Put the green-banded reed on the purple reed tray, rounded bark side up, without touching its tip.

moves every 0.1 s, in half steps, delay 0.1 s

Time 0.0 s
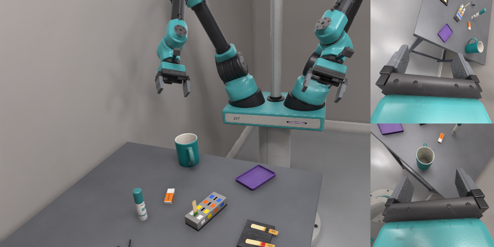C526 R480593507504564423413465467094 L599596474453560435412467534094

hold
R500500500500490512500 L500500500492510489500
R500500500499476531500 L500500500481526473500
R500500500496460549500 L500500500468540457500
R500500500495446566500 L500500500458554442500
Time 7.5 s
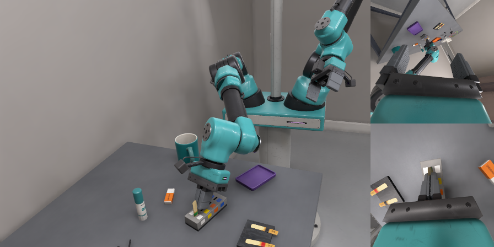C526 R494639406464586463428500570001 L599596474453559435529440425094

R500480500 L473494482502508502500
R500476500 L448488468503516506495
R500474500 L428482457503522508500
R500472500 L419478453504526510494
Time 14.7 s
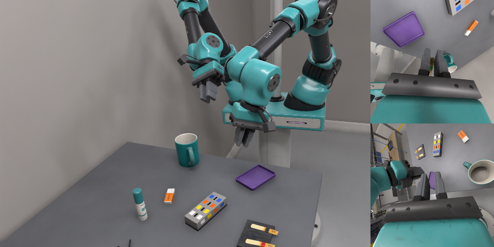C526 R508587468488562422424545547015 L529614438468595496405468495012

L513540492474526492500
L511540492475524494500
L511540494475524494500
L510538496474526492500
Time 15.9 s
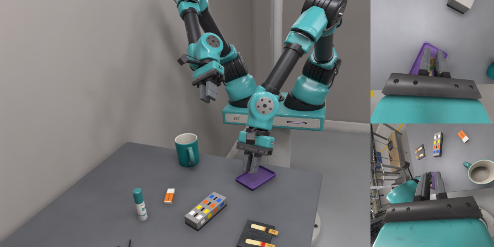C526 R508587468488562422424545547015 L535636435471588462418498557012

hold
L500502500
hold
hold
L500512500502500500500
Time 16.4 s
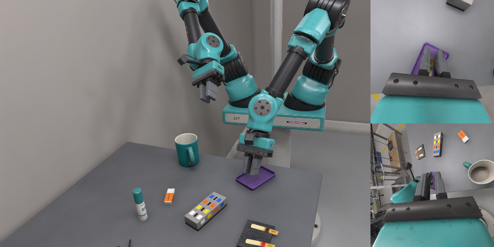C526 R508587468488562422424545547015 L535638436470586460420500560012

L498522500
L498524500
L500522500
L500518500
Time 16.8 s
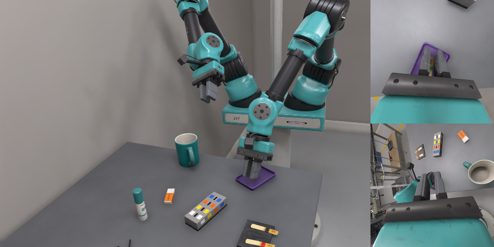C526 R508587468488562422424545547015 L534642436470587460420500560012

L500510500
L500504500
hold
hold
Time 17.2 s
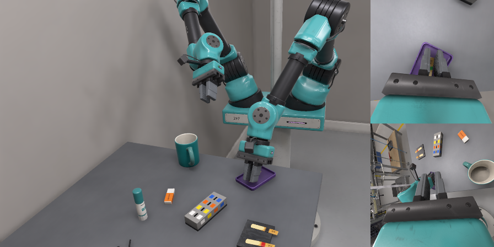C526 R508587468488562422424545547015 L534644436470587460420500560012

L500500500500500500511
hold
hold
hold
L500496500
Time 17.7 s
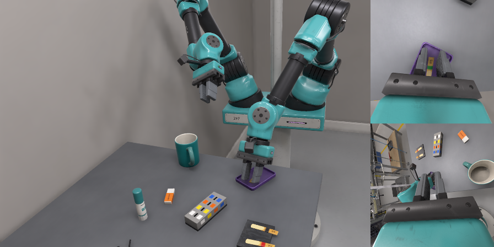C526 R508587468488562422424545547015 L534644436470587460420500560023

L500488500
L500474500500500500506
L503456504
L508440511500500500515
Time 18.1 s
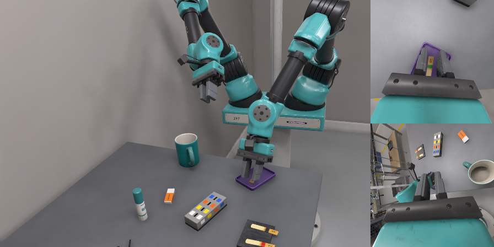C526 R508587468488562422424545547015 L534641436470587460420500560024

L513426516
L514426520500500500512
L514436520
L511458514
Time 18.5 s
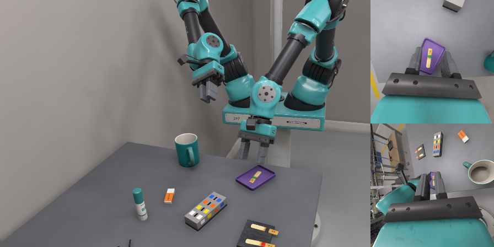C526 R508587468488562422424545547015 L537626439470587460420500560048

hold
L502498500
hold
hold
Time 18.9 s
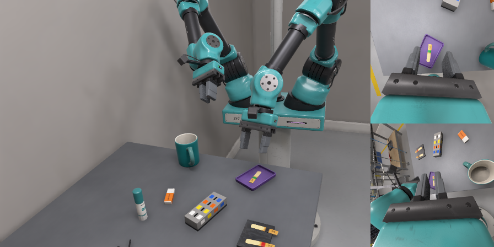C526 R508587468488562422424545547015 L538621441470587460420500560050

hold
hold
hold
hold
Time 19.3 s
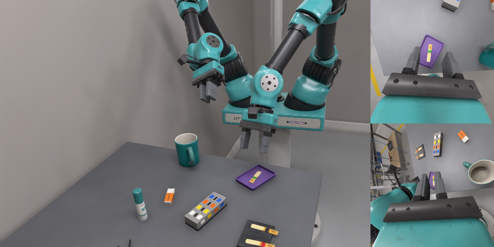C526 R508587468488562422424545547015 L538621440470587460420500560050

hold
hold
hold
hold
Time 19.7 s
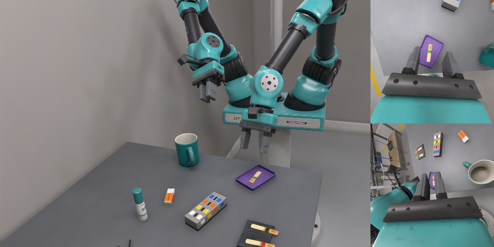C526 R508587468488562422424545547015 L538621440470587460420500560050

done
